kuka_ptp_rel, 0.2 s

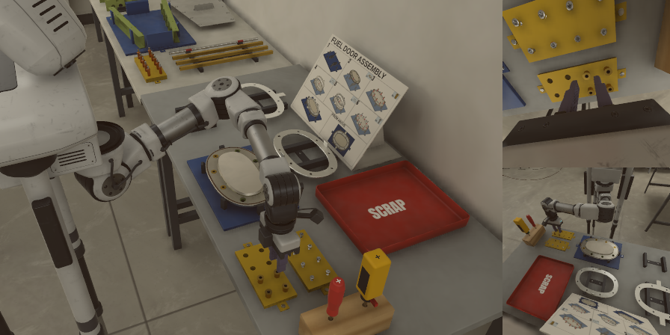R joints -17 104 88 116 77 85 -98, 564 -292 913, 1 0 -100, -1 -100 0, 29. Torso joints 587. Base. Camera 191 -951 1788, 33 71 -62, 91 -41 1

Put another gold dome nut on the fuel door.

PTP_REL {A1 0.13, A2 -0.54, A3 0.99, A4 0.22, A5 0.92, A6 -0.67, A7 -0.19}
